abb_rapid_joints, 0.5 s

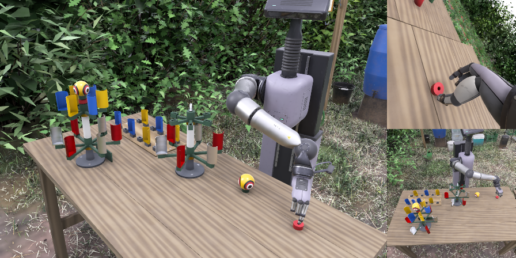R joints 96 -13 72 73 -117 -62 80, 483 250 50, 0 0 -100, 95 32 0, 28, tips 12 11 104, 12 67 105, 5 36 63, -8 34 55. Torso joints 673. Base. Camera 1322 446 686, -74 -54 -41, -59 80 2
MoveAbsJ [95.5,-13.0,72.4,73.1,-117.0,-62.4,79.9], vmax, fine, tool0;
g_MoveTo 28.4;
Set_thumb [12.5,10.8,104.4];
Set_index [12.4,67.2,105.4];
Set_middle [5.5,36.5,62.6];
Set_ring [-8.2,33.8,55.1];
Set_torso [673.2];
Set_base [0.0,0.0,0.0];

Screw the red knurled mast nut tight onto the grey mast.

MoveAbsJ [95.4,-13.0,72.1,73.3,-117.4,-62.1,80.6], vmax, fine, tool0;
g_MoveTo 28.2;
Set_thumb [12.4,10.9,104.5];
Set_index [12.4,67.3,105.4];
Set_middle [5.5,36.5,61.9];
Set_ring [-8.2,33.8,54.5];
Set_base [0.1,-0.1,0.0];
